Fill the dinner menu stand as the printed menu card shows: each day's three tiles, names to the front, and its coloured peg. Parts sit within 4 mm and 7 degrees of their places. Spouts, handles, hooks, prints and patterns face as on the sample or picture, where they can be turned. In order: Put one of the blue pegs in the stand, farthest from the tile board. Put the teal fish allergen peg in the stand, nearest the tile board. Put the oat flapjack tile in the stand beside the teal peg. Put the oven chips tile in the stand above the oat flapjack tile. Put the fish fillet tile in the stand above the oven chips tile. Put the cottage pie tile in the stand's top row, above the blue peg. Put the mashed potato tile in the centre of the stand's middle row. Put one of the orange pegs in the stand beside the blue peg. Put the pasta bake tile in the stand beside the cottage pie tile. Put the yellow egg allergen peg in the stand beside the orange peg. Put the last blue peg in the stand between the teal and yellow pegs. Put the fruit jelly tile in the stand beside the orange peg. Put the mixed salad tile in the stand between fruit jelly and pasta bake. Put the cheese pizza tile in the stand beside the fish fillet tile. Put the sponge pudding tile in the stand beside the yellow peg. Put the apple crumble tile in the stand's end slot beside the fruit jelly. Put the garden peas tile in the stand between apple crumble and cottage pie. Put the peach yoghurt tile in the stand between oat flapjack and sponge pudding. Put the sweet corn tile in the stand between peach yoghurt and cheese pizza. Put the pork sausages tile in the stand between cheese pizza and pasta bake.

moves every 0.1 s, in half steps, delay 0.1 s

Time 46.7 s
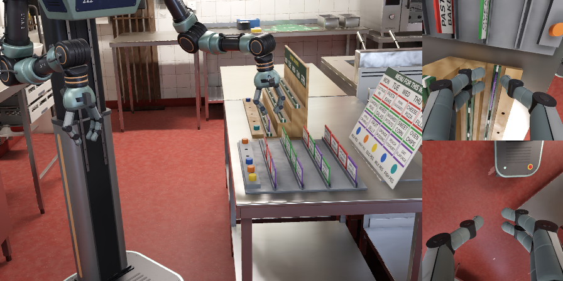C521 R407610550500600500565500576026t500478646i512521647m488521647e348570600 L549624641513599502401513493022t500520646i512481647m488481647e479565691

L524512408498508496500
L526518432498506496500
L526518456498506496500
L522514479
L514508494
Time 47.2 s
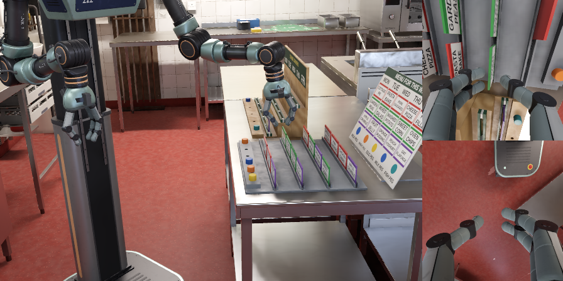C521 R407610550500600500565500576026t500478646i512521647m488521647e348570600 L556628624516599500401516499022t500520646i512481647m488481647e482566672

hold
hold
L499498501
hold
L499500501500502500500t500496500i500503500m500504500
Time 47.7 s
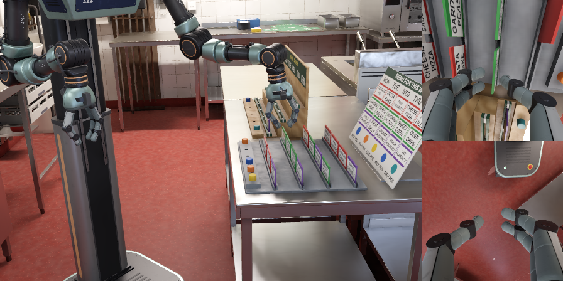C521 R407610550500600500565500576026t500478646i512521647m488521647e348570600 L556629624516599500401516499022t500520646i512481647m488481647e483566671

L499512501t500494500i500505500m500505500
L500526500500502500500t500494500i500505500m500505500
L500530500t500494500i500505500m500505500
L497528500t500494500i500505500m500505500
L497518500t500494500i500505500m500505500
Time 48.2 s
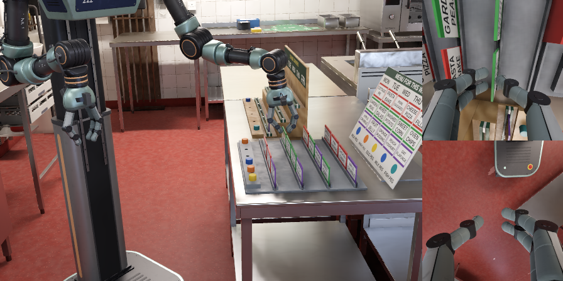C521 R407610550500600500565500576026t500478646i512521647m488521647e348570600 L557634624516599500401516500009t500512646i512487647m488487647e483565670

L497508500t500494500i500505500m500505500
Li500505500m500505500
L499496501t500497498i500502499m500502499
L499486501t500494496i500505497m500505497
L499474501t500490494i500507496m500507496
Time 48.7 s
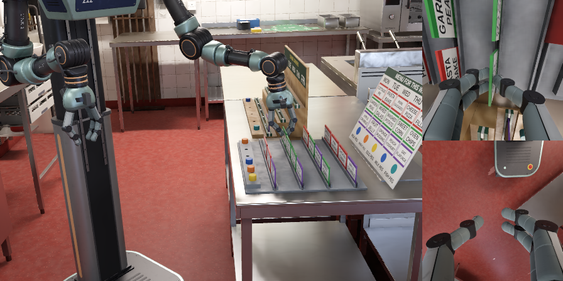C521 R407610550500600500565500576026t500478646i512521647m488521647e348570600 L557635624516599500401516500001t500508646i512490647m488490647e483565669

L496460507t500490495
L492450517501500501500m500507497
L489442542503500503500
L485442567504500504500
L483452587504500504500
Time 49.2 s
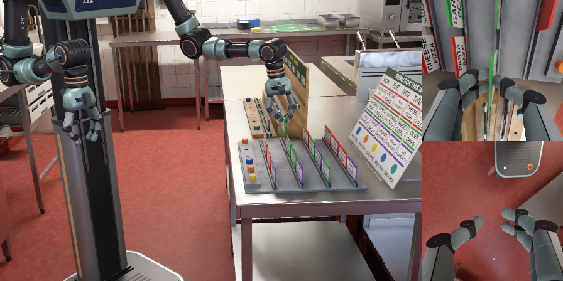C521 R407610550500600500565500576026t500478646i512521647m488521647e348570600 L555622633514599501401514501000t500507645i512491646m488491646e483565680

L485464600504500504500
L494478602506498503500
L504484600
L518494578503500503500
L529500561503500503500
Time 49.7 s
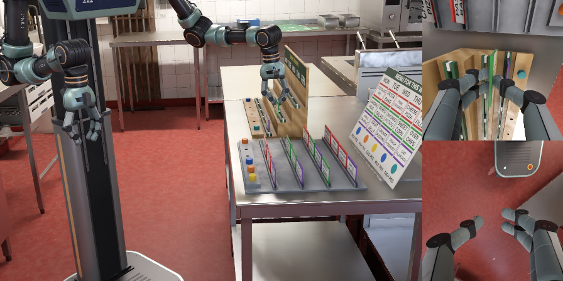C521 R407610551500600500565500576026t500478646i512521647m488521647e348570600 L555617658512599506401512501000t500507645i512491646m488491646e486557705

L527504533
L519502515503500500500
L507500504
L500498500
hold
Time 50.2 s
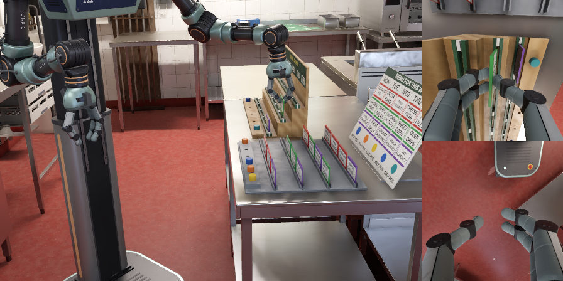C521 R407610550500600500565500576026t500478646i512521647m488521647e348570600 L560618663511599507401511501000t500507645i512491646m488491646e489555706

hold
L494502500500500497500
L493508502501500496500
L493512499
L496512496499500499500
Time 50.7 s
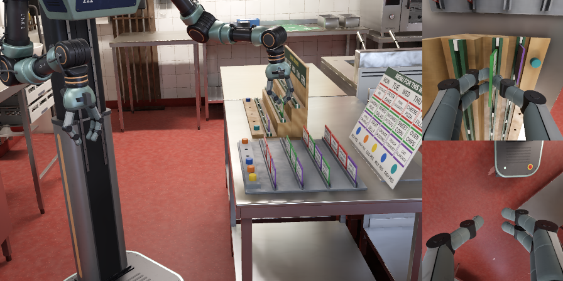C521 R407610550500600500565500576026t500478646i512521647m488521647e348570600 L559620663513599507401513501000t500507645i512491646m488491646e488556705

L499510499494498500500
L497510503492496500500
L496508507490492499500
L498506509491488498500
L499502504496490499500
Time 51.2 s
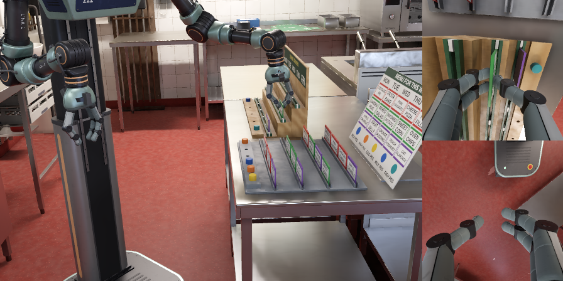C521 R407610550500600500565500576026t500478646i512521647m488521647e348570600 L559623664513599502401513494000t500507645i512491646m488491646e487555708

hold
hold
hold
L497500500500498500500t500493497i500504498m500506497
L497500500500496500500t500498499i500501499m500502499
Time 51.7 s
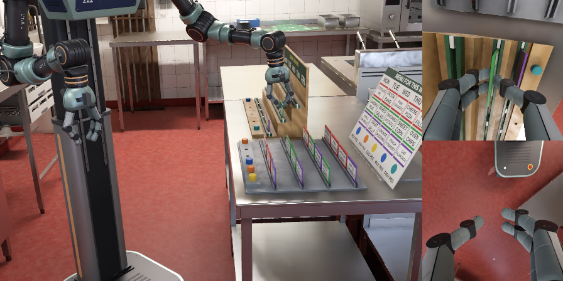C521 R407610550500600500565500576026t500478646i512521647m488521647e348570600 L559623663513599501401513492000t500507645i512491646m488490646e487555708

Lt500501500i500499500m500499500
L497498500500496500500t500502500i500498500m500498500
Lt500503500i500497500m500497500
hold
Lt500503500i500499500m500499500
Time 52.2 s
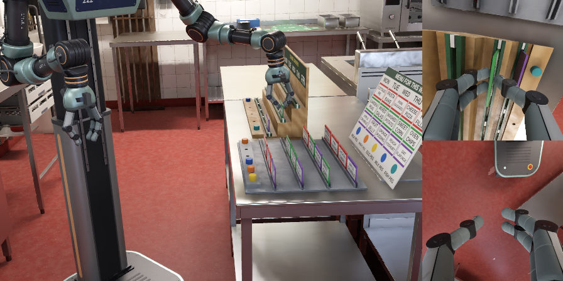C521 R407610550500600500565500576026t500478646i512521647m488521647e348570600 L559624663513599502401513489007t500511645i512488646m488487646e487555707

Lt500503500m500501500
L496496502t500506500i500496501m500497500
L496486502t500508500i500493501m500494500
L496472499
L496460496
